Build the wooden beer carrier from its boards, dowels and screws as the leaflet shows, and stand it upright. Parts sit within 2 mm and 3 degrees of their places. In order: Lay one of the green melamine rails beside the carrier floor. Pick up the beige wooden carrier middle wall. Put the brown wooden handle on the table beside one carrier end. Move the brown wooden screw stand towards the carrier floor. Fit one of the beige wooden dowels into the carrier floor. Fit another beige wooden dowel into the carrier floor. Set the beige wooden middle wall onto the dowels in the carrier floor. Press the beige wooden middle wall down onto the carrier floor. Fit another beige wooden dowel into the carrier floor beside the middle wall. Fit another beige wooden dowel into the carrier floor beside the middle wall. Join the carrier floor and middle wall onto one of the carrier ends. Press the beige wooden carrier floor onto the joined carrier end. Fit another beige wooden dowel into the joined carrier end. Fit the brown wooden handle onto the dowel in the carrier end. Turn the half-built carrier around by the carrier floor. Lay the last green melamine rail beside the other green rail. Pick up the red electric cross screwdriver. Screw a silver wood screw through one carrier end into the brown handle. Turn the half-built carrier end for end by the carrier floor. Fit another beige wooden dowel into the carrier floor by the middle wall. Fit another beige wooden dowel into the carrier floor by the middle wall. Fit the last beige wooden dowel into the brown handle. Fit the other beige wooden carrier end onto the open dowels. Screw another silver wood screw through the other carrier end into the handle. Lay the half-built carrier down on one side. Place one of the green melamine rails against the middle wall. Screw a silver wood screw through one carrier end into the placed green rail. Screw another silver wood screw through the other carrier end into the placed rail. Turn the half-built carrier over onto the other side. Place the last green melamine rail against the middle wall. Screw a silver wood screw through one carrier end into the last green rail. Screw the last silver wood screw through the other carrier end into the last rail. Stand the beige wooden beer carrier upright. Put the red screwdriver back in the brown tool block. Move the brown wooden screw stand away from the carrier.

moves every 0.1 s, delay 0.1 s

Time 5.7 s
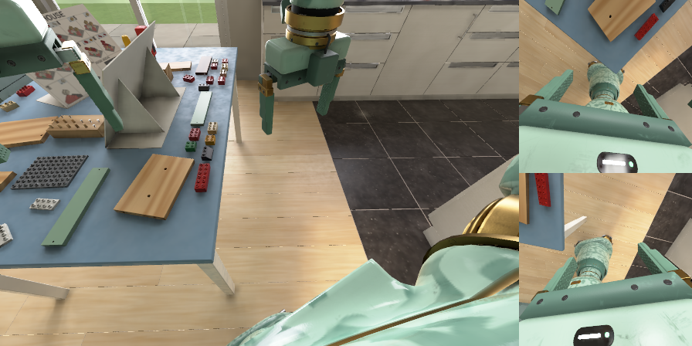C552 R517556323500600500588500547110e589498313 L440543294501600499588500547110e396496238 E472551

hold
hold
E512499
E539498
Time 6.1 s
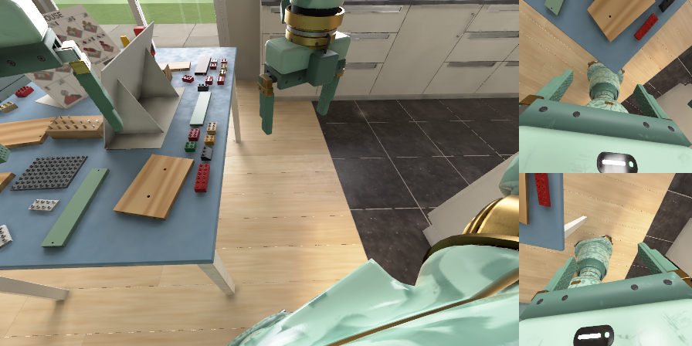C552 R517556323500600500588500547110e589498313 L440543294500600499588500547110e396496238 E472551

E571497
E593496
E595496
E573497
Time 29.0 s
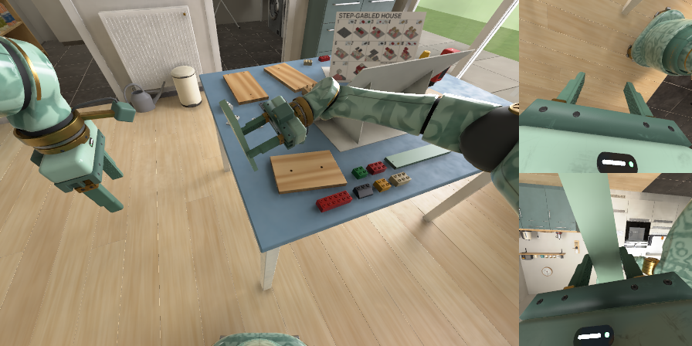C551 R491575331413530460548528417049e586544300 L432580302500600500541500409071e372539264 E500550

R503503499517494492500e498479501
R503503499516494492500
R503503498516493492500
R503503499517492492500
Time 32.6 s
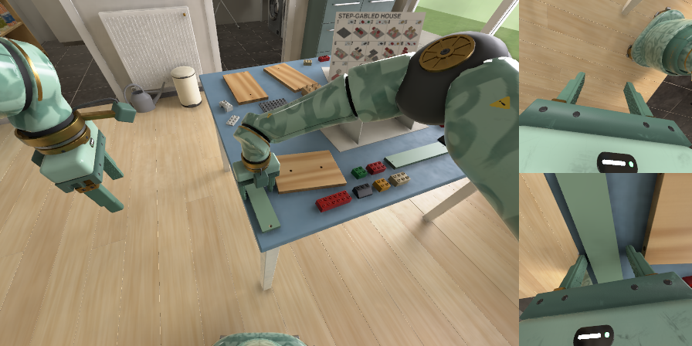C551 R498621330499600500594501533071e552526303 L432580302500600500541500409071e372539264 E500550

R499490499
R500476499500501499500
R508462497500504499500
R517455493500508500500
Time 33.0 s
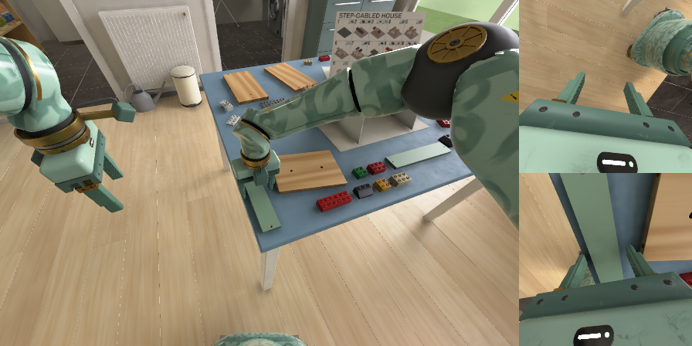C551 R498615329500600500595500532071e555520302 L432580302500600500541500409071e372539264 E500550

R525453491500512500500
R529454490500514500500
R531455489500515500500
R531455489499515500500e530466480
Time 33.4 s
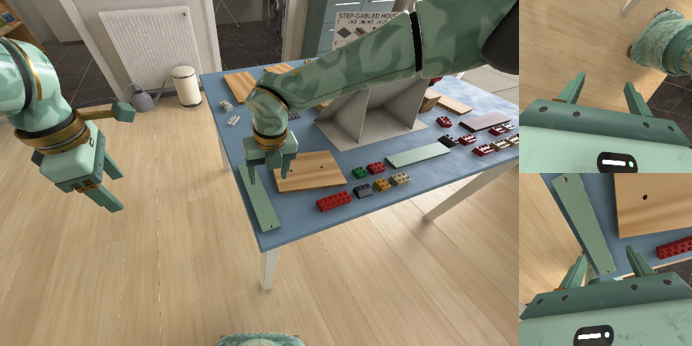C551 R507598326500600501598500518071e565508298 L432580302500600500541500409071e372539264 E500550

R531455488499515500500
R531454488499515500500
R531454488499516500500
R531454489499516499500e532481474
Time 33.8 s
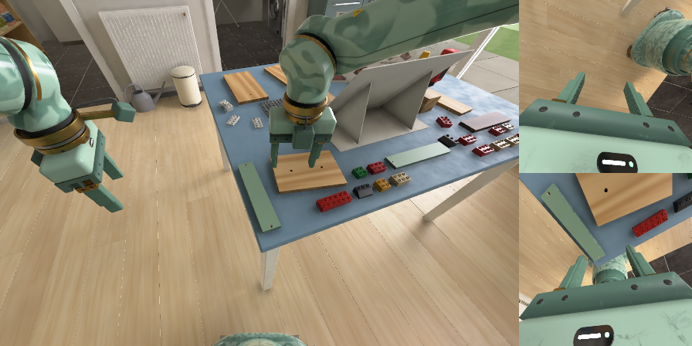C551 R520579322500600500600500497071e578495289 L432580302500600500541500409071e372539264 E500550

R531455489499515499500e535491477
R531455489500515500500e536497478
R531456489500515500500e533499479
R530457489499515500500e528500480
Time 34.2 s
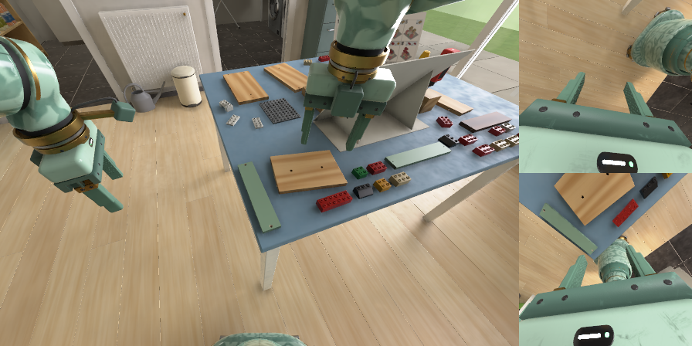C551 R533560317500600501597501475071e593490278 L432580302500600500541500409071e372539264 E500550

R524465491499512499500e521501485
R518474493500509499500e514502490
R510486496e508502495
R504495498499502500500
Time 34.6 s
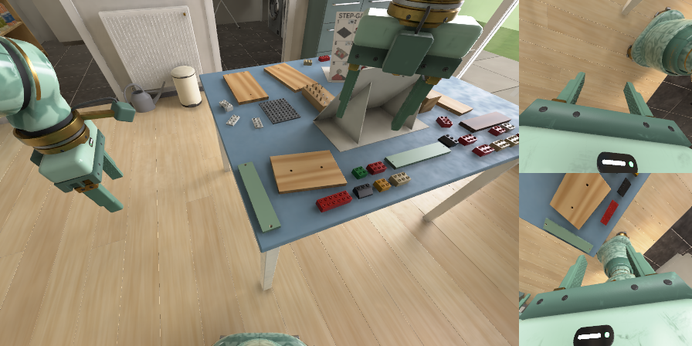C551 R543546314500600501591500459071e603490271 L432580302500600500541500409071e372539264 E500550

hold
hold
B500499501
B497494508
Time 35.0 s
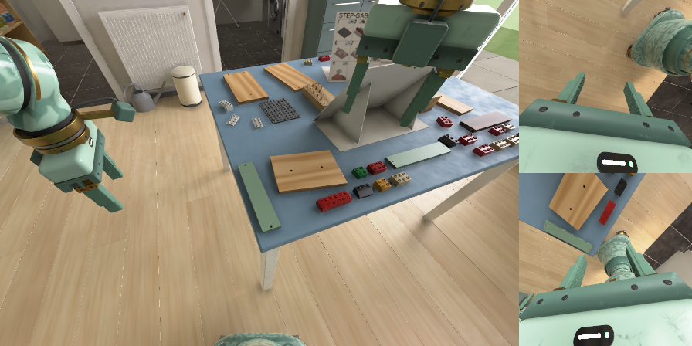C551 R544545313500600500590500457071e603491271 L432580302500600500541500409071e372539264 E500550

B493485520
B489475533
B485466544
B482459553
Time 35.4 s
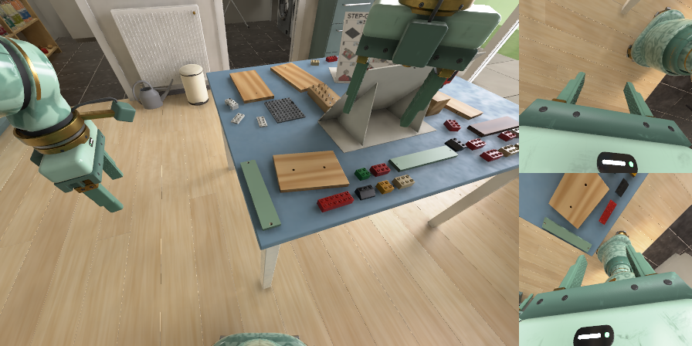C551 R544544313500600500590500457071e604491271 L432580302500600500541500409071e372539264 E500550

B481455558
B481455559
B482457556
B484462550
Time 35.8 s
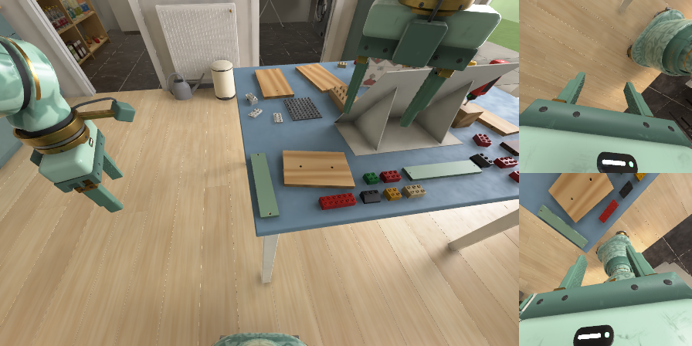C551 R544545313500600500590500457071e603491271 L432580302500600500541500409071e372539264 E500550

B487470539
B490480526
B495490513
B499495503
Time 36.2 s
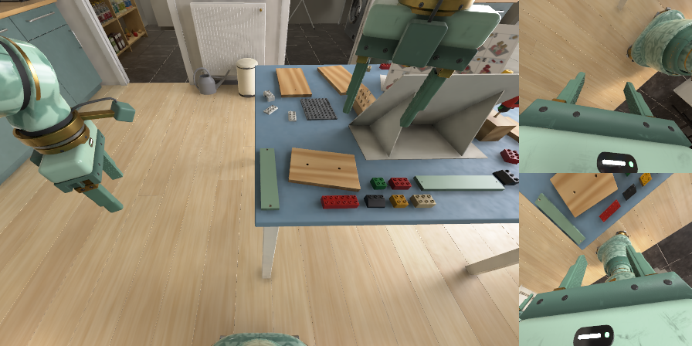C551 R544545313500600500590500457071e603491271 L432580302500600500541500409071e371539264 E500550

B501494499
B501490499
B501486500
B501482500
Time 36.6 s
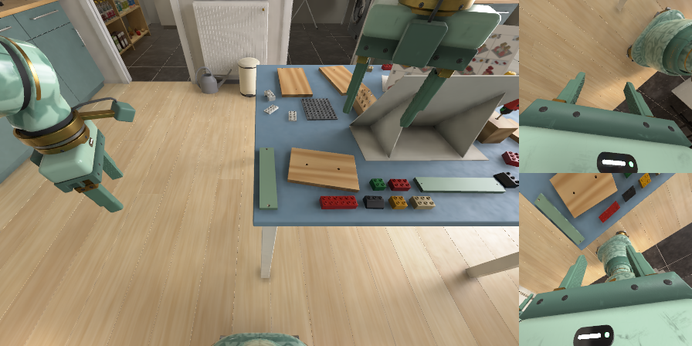C551 R544545313500600500590500457071e604491271 L432580302500600500541500409071e372539264 E500550

B502477499
B502472499
B502468500
B502464500
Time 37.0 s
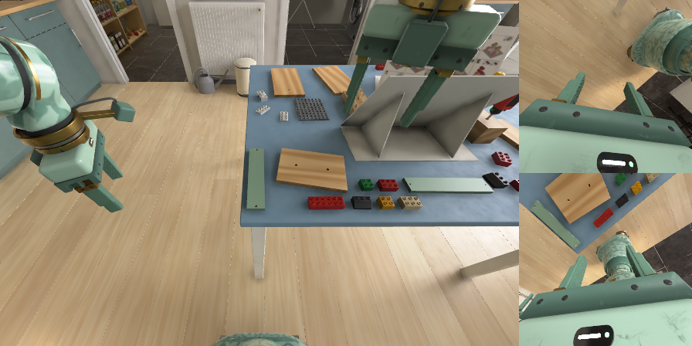C551 R544545313500600500590500457071e605491271 L432580302500600500541500409071e374539264 E500550

B503460499
B503456499
B503452500
B503449500
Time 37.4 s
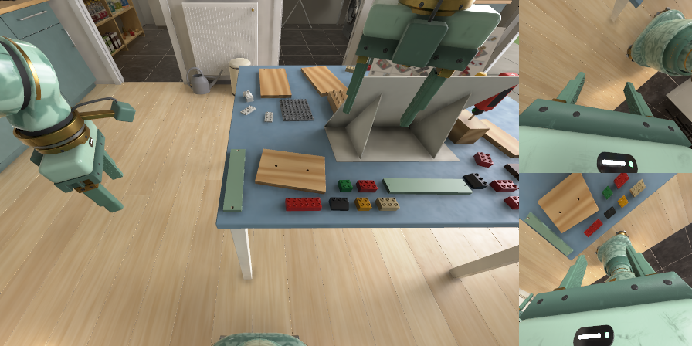C551 R544545313500600500590500457071e606491271 L432580302500600500541500409071e375539264 E500550

B503445499
B504442499
B504439499
B504436499
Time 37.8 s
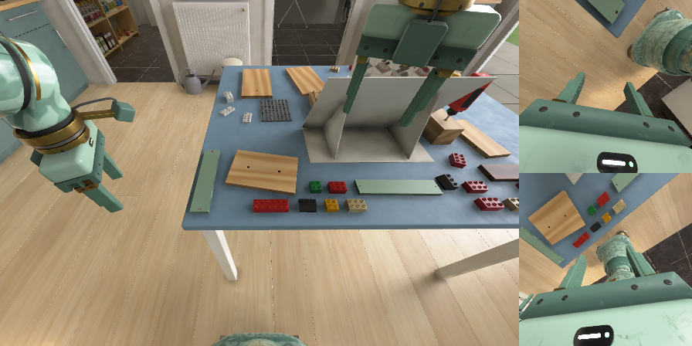C551 R544545313500600500590500457071e603491271 L432580302500600500541500409071e372539264 E500550

B504435499
B504432499
B505430500
B505428500
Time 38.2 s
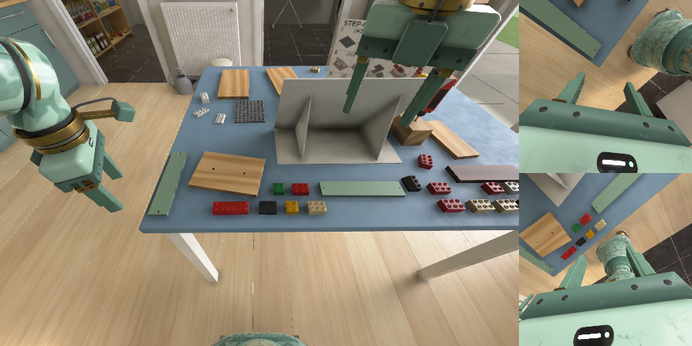C551 R544544313500600500590500457071e607491271 L432580302500600500541500409071e376539265 E500550

B505426499
B505425499
B505425499
B504424499
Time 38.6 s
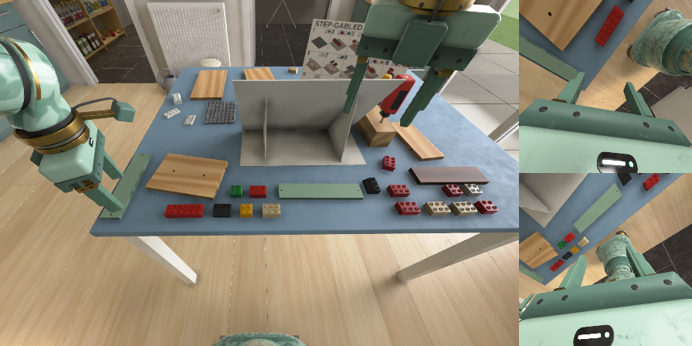C551 R544545313500600500590500457071e607491271 L432580302500600500541500409071e376539265 E500550

B504424499
B505424499
B505424499
B505423499
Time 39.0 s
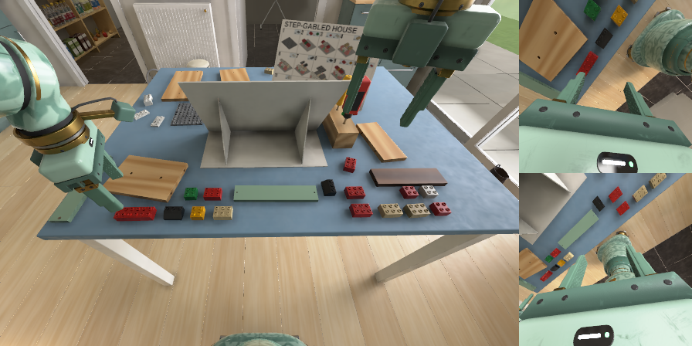C551 R544545313500600500590500457071e603491271 L432580302500600500541500409071e372539264 E500550

B505425499
B505425499
B505427499
B505428499
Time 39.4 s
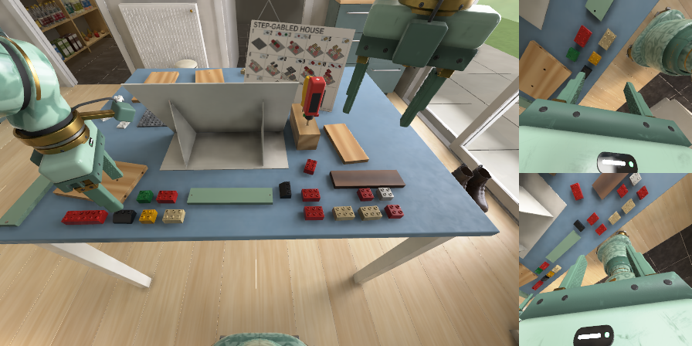C551 R544545313500600500590500457071e603491271 L432580302500600500541500409071e372539264 E500550

B504430499
B504432500
B504434499
B504437499
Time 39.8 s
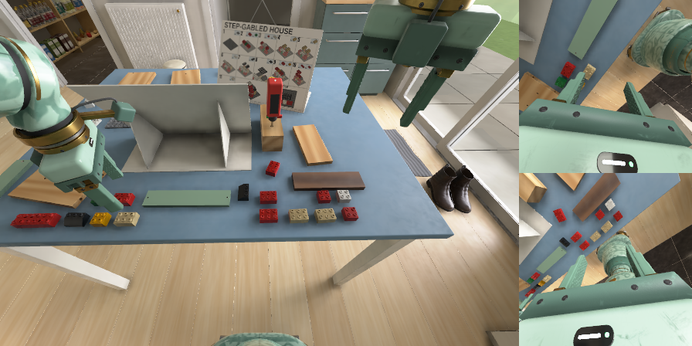C551 R544545313500600500590500457071e603491271 L432580302500600500541500409071e372539264 E500550

B504439499
B504443499
B503446500
B503449500
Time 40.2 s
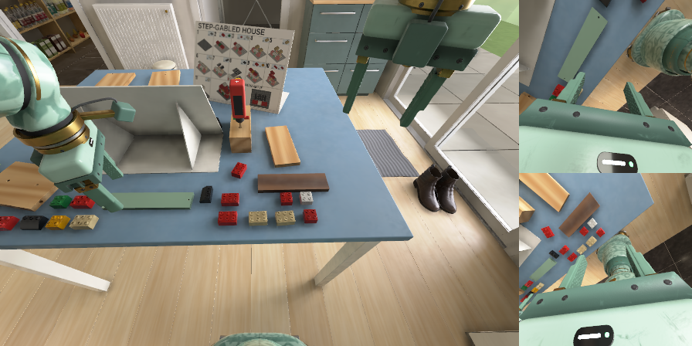C551 R544545313500600500590500457071e606491271 L432580302500600500541500409071e374539264 E500550

B503453499
B503456499
B503460500
B503464500
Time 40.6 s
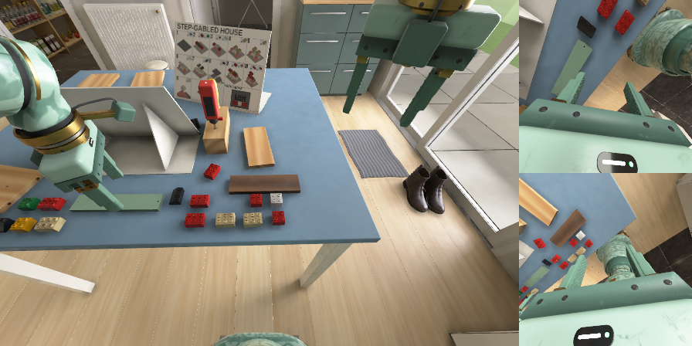C551 R544545313500600500590500457071e603491271 L432580302500600500541500409071e372539264 E500550

B502468499
B501472499
B501477500
B501481500
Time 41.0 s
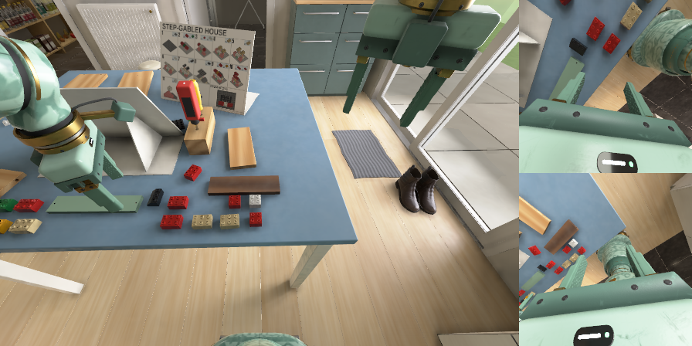C551 R544545313500600500590500457071e603491271 L432580302500600500541500409071e372539264 E500550

B501486500
B501490500
hold
hold
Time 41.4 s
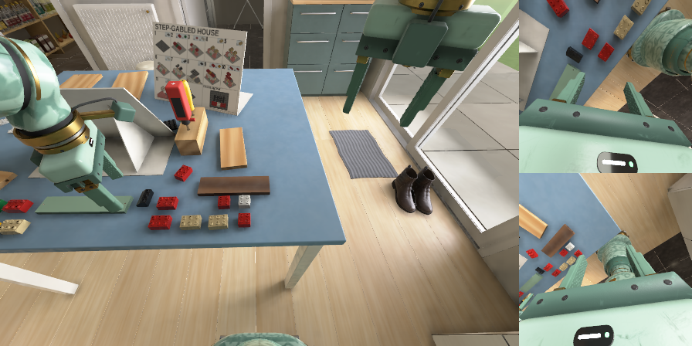C551 R544545313500600500590500457071e603491271 L432580302500600500541500409071e372539264 E500550

hold
L506501507500495500539
L513502517500490500500
L519503525500485500500
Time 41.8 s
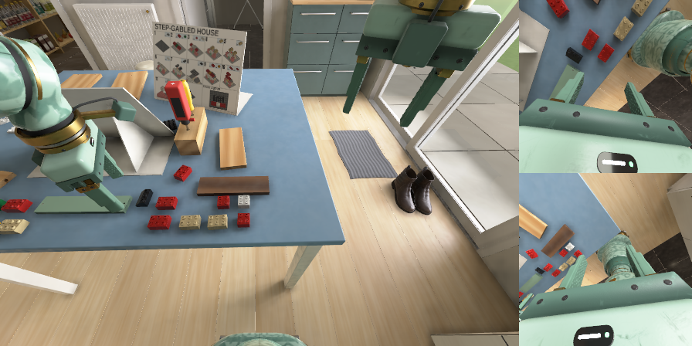C551 R544544313500600500590500457071e603491271 L434581304500600500546500411105e374539268 E500550

L522504529500482500500
L524504531500481500500
L525505532501480500500
L525505532501480500500
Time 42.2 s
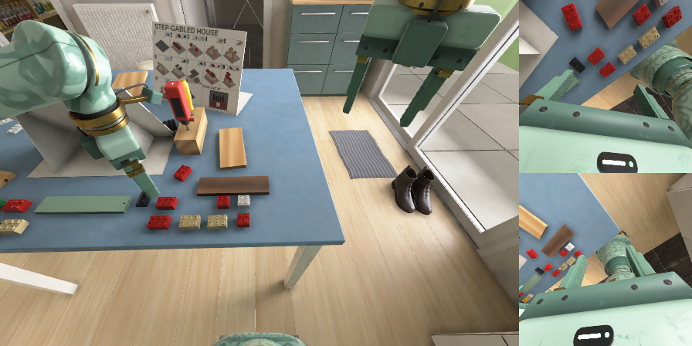C551 R544545313500600500590500457071e603491271 L443582316500600499567499426110e384538280 E500550

L525504532501480499500
L525504532501481499500
L524504532501481500500
L524504532501480500500
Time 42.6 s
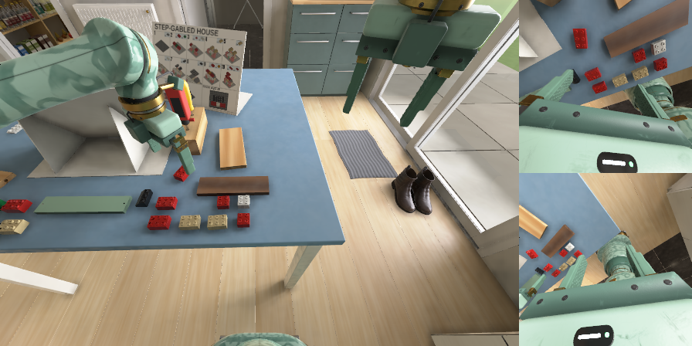C551 R544545313500600500590500457071e603491271 L452585328500600499583499445110e393538288 E500550

L525504532501480500500
L525504532501480499500
L524504532501480500500
L524504533501480500500
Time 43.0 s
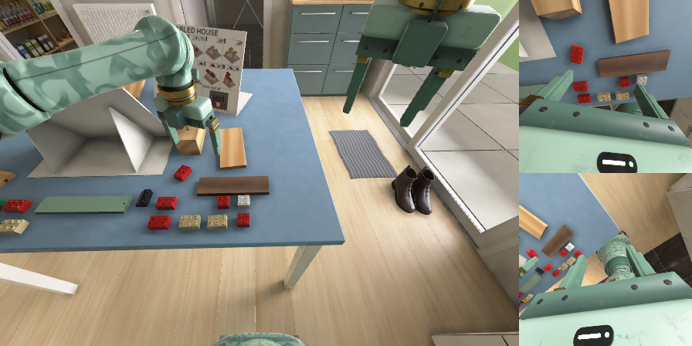C551 R544545313500600500590500457071e603491271 L462587342500600499596500471110e407537297 E500550

L525505532501481500500
L525510532501481499500
L523518530501482499500
L518533523501486500500
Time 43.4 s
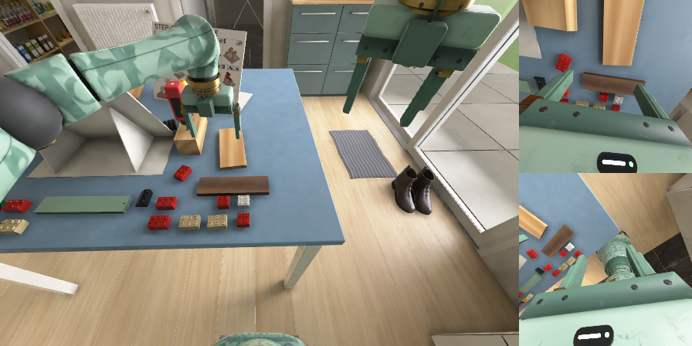C551 R544545313500600500590500457071e603491271 L472590356500600498600500499110e424537303 E500550

L512544515502491500500
L506543508502495500500
L501533503
L500518500
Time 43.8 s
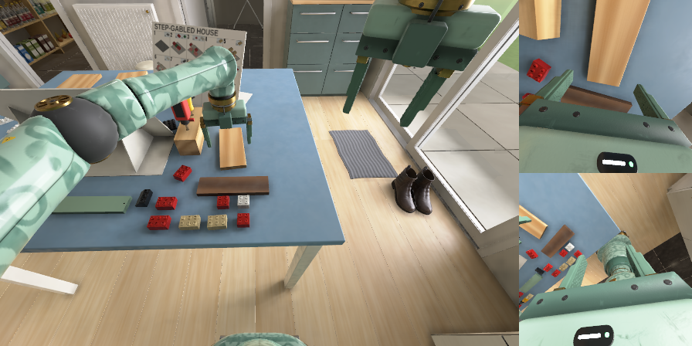C551 R544545313500600500590500457071e603491271 L478606363500600498599500514110e437545304 E500550

L500506500
hold
hold
L500509499501500500500
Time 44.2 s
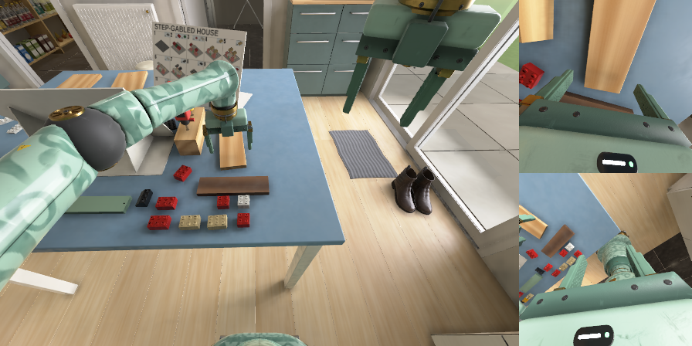C551 R544545313500600500590500457071e603491271 L478611363500600499599500514110e438548304 E500550

L500518498502500500500
L500520499
L500518500
L501516499
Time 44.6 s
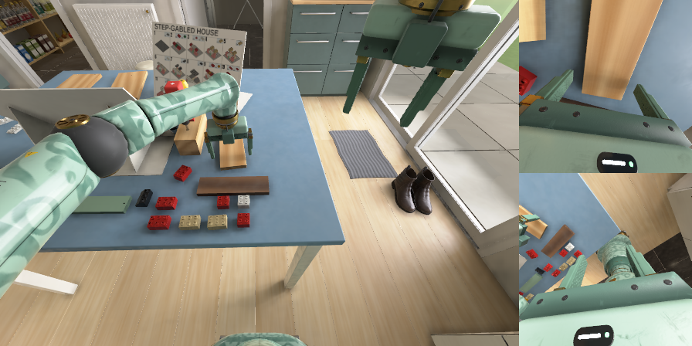C551 R544545313500600500590500457071e603491271 L478617363500600501599500514110e437551303 E500550

L501513499
L500508500
hold
hold
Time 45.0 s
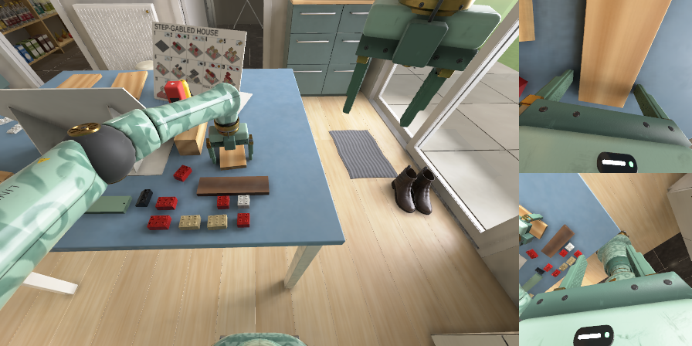C551 R544545313500600500590500457071e603491271 L478622363500600501599500514110e439554303 E500550

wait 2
L499499499500500500460
L500499499500500500460
L500499500500500500460
hold
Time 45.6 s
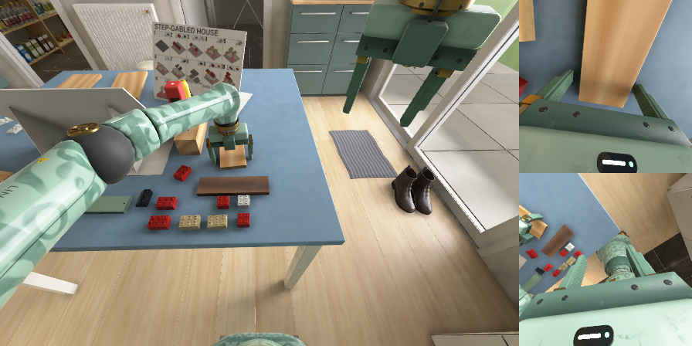C551 R544545313500600500590500457071e603491271 L478622363500600501599500514110e439554303 E500550

hold
L500500499500500500460
L500500499500500500490
L500500499500500500490
L500500499500500500490
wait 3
